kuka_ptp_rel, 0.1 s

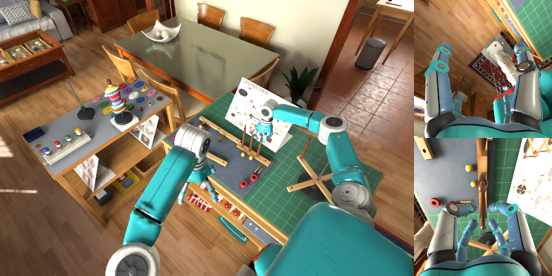R joints 55 74 -64 66 -88 77 -41, 488 -562 185, 0 -1 -100, -72 -70 0, 33, tips 0 -23 123, 24 0 123, 0 23 123, -23 0 123. L joints 111 24 -65 73 -71 104 -14, 418 -14 493, 0 0 -100, -1 -100 0, 126, tips 0 73 123, 73 0 123, 0 -73 123, -73 0 123. Torso joints 554. Base. Camera 144 225 1133, 45 -47 -76, -74 -67 -2

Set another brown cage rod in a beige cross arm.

R: PTP_REL {A1 -0.32, A2 -0.19, A3 -0.03, A4 -0.06, A5 -0.01, A6 -0.41, A7 -0.03}
R: GRIP(33.7)
L: PTP_REL {A1 -0.01, A2 0.05, A3 0.02, A4 0.09, A5 0.01, A6 -0.01, A7 0.05}
